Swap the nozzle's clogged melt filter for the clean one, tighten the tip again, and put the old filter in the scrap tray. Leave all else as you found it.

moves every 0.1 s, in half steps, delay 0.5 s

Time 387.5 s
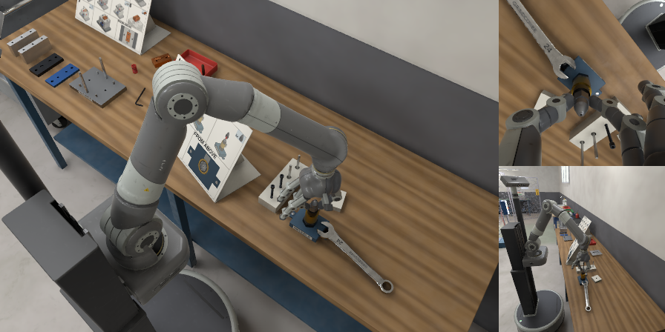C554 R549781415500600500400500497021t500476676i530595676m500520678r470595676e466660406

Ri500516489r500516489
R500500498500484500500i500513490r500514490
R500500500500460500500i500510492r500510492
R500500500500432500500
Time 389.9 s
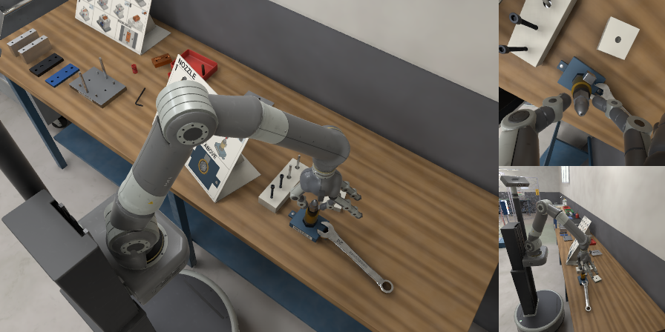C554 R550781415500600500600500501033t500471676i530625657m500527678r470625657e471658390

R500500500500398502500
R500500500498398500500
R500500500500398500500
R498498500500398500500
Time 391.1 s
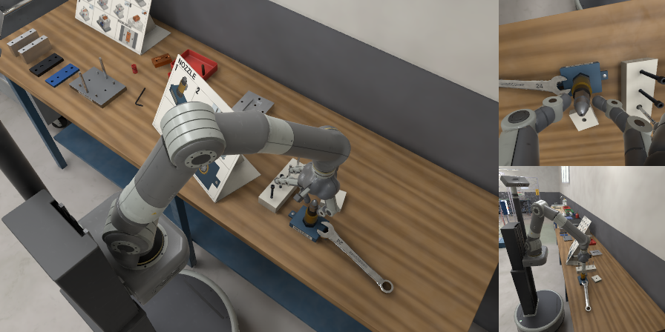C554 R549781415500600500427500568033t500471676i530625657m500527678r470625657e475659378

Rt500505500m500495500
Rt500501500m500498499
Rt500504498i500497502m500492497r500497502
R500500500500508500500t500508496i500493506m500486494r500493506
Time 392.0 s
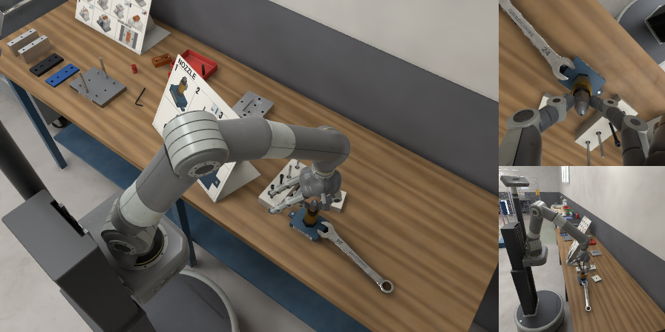C554 R549781415501600500400501501021t500476676i530624657m500521678r470624657e476660373

R500498500500604500500i500492505r500492505
R500500500500602500500i500492505r500493504
R500500500500602500500i500492505r500493504
R500500500500602500500i500492504r500493504
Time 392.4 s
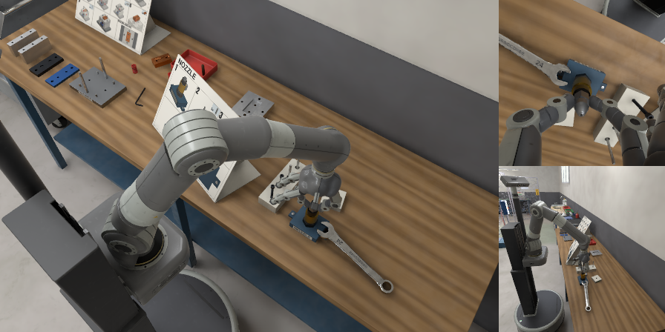C554 R549782415500600500408500539019t500477675i530615665m500519677r470614665e476660375

R502500500500602500500
R500500500500604500500i500496502r500494503
R500500500500602500500i500497501
R500500500500602500500
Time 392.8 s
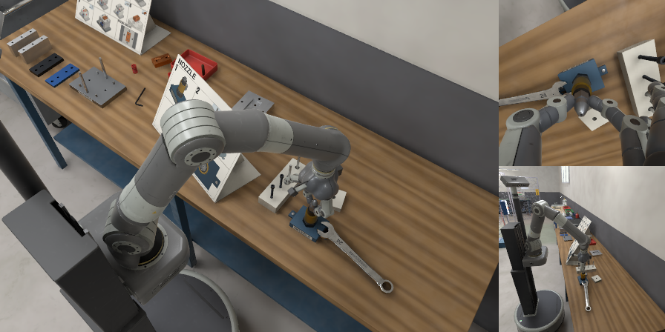C554 R549782415500600500464500593019t500477675i530605671m500519678r470605671e474659380

R500500500500604498500
R500500498500602498500
R500500498500602500500
R500500498500602500500
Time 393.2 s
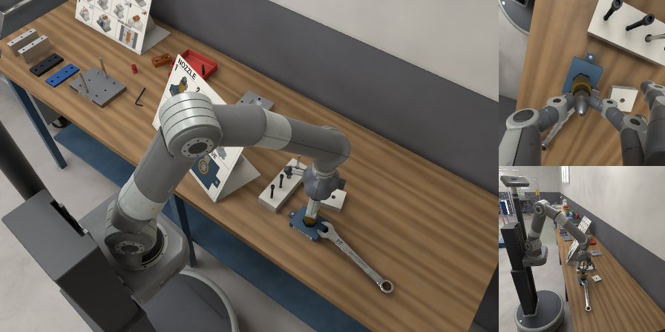C554 R549782415500600500541500591019t500477675i530597675m500519678r470598674e473658384

R500500498500602500500
R500500500500602500500e498500510
R500500500500602500500
R500500498500604500500
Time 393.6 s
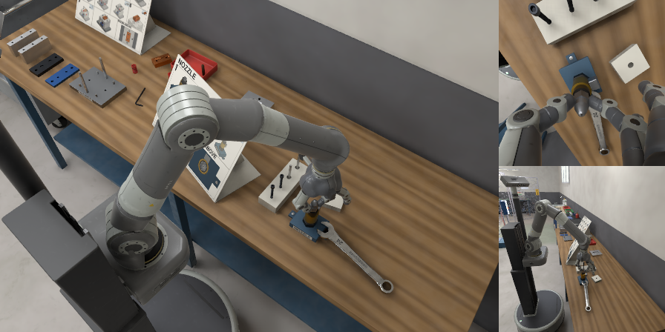C554 R550782415501600500594499535019t500477675i530595676m500519678r470595675e471658388

R498500500500604498500
R498500500500602498500
R498500500500602500500
R500500500500602500500
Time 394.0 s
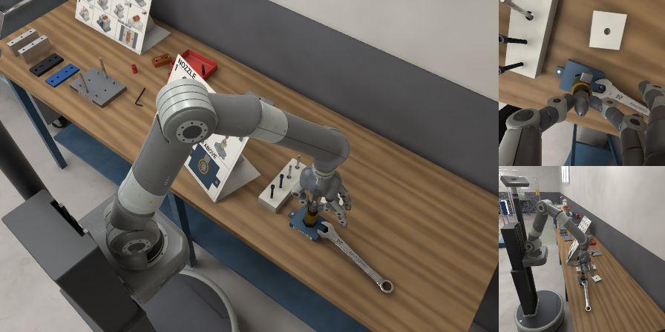C554 R550782415500600500591500458019t500477675i530595676m500519678r470595675e471658391

R500500500500602500500
R498500500500602500500
R498500500500604500500
R498500500500604500500
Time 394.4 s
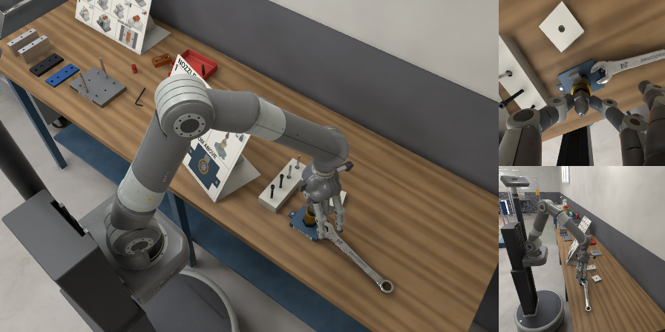C554 R550782414501600500533500406019t500477675i530595676m500519678r470595675e469658395

R500500500500604500500
R500500500500604500500t500509497m500487496e494502517
R500500500500588500500t500503499m500495499
R500500500500566500500t500499500m500501500
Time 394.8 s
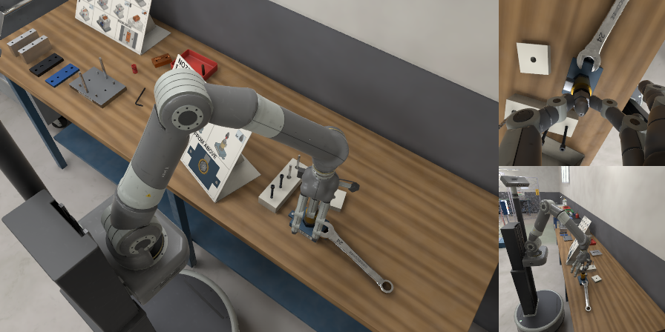C554 R549782415500600500456500410019t500477675i530595676m500519678r470595675e468659400

R500500500498538500500t500498500m500502500
Rt500497500m500503499
Rt500496500m500503500
Rt500496500m500503500
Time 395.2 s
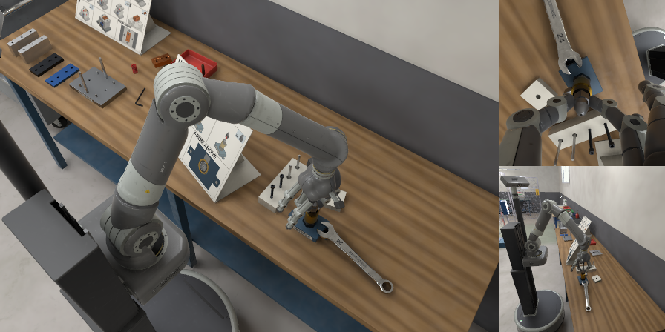C554 R549782415500600500405500469019t500477675i530595676m500519678r470595675e467659404

Ri500511494m500503500r500511495
R500500502500492500500i500517491m500503500r500520489
R500500500500470500500i500517490r500520488
R500500500500444500500i500515490r500516489
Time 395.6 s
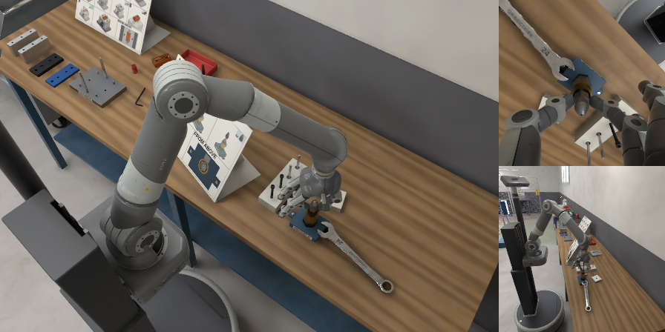C554 R549782415500600500400500501024t500475676i530595676m500522678r470595675e466660407

R498500498500416500500i500513491r500511491
R500498498500398500500i500510493r500507494
R500498498500396500500i500506495r500504496
R502500500500398500500r500503498
